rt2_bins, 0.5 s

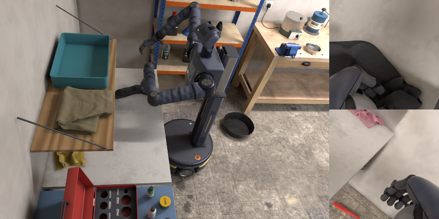R 395 -441 895, 9 1 -100, 99 10 9, 55, tips 15 12 124, 21 82 125, 4 82 125, -13 82 122, -27 84 109. L 376 -60 830, -52 26 -82, -73 36 58, 0, tips 16 -42 123, 21 -57 125, 4 -57 124, -13 -54 122, -28 -55 109. Base. Camera 598 1382 2204, -17 -66 -73, -99 10 13

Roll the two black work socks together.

0 128 128 128 128 128 128 109 128 128 128 128 128 128 128 128 128 128 128 128 128 128 128 132 126 132 117 107 129 167 127 145 131 128 116 129 128 119 129 129 119 128 128 118 128 128 128 128
